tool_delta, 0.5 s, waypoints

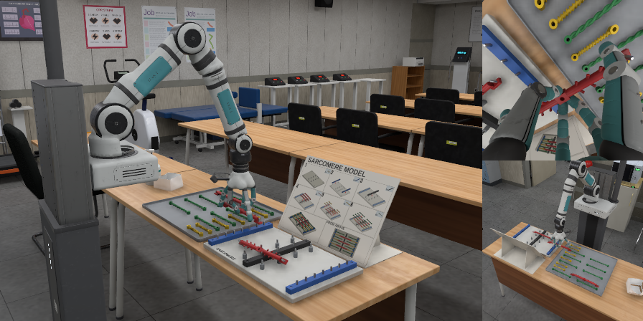R -7 593 1638, 0 100 1, 81 0 59, 13, tips 0 -14 146, 89 -29 145, 8 12 146, -8 12 146, -100 -32 140. Base. Camera 1404, 0 24 97, 100 1 0

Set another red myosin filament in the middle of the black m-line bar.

R308470499500499500487t500521486i500500500m495483490r506483490l500500500 B500500500
